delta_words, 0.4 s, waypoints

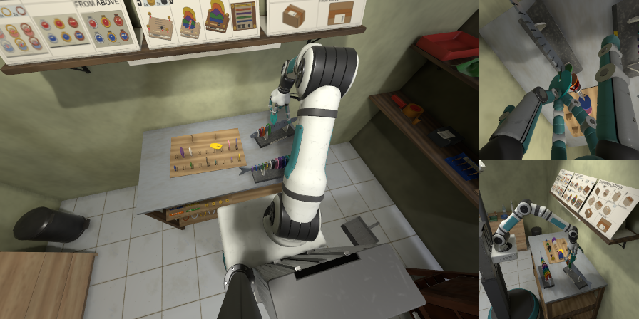R 204 646 704, -8 99 7, -89 -4 -45, 2, tips 0 -7 147, 98 -32 141, 6 7 148, -6 7 148, -90 -29 145. Base. Head -14 59. Camera 897, 0 86 51, 100 0 0

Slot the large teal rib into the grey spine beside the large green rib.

R right 1 down 9 tipaway 0 close 2t500507496i502499499m494493495r506493495l501500500 B500500500
